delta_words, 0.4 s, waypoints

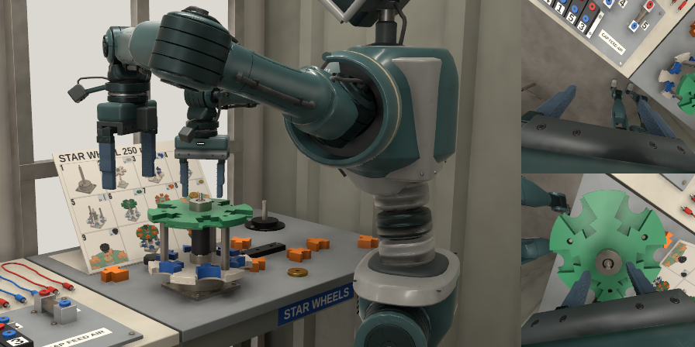R -121 314 1486, 0 100 0, -100 0 8, 63. L -212 216 1140, 0 100 0, 36 0 93, 110. Base. Camera 527, 0 18 98, 100 -1 0

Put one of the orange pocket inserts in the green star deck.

R right 25 up 3 away 95 cw 2 close 4 L right 0 B500500500
